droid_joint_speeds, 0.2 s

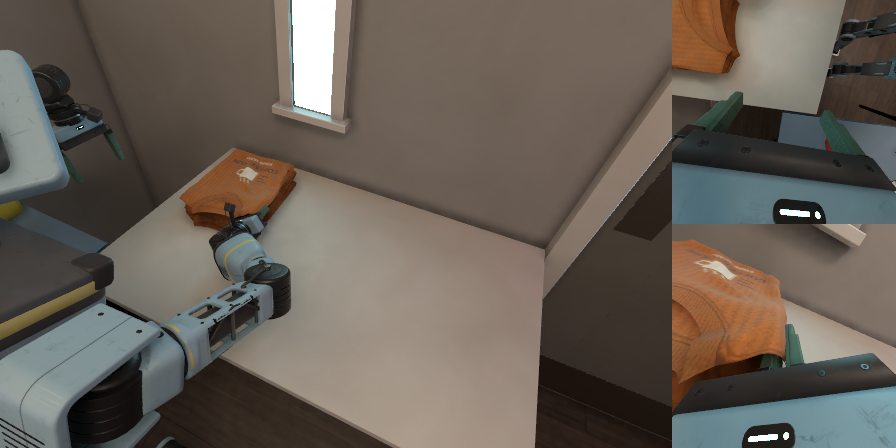R joints 92 16 -102 73 -19 -61 -103, 720 -82 87, 99 0 -15, 8 -82 57, 6. L joints 120 51 -73 101 108 -99 -42, 482 236 311, -3 -24 -97, -99 12 0, 108. Torso joints 424. Base. Camera -14 -581 887, 68 23 -70, 37 -93 5

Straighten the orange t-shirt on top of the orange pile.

[-0.09, 0.00, 0.18, 0.01, -0.06, 0.01, 0.51, 0.93, 0.01, 0.00, 0.01, 0.00, 0.00, -0.01, 0.00, 0.02, -0.003, 0.000, 0.000, 0.00]
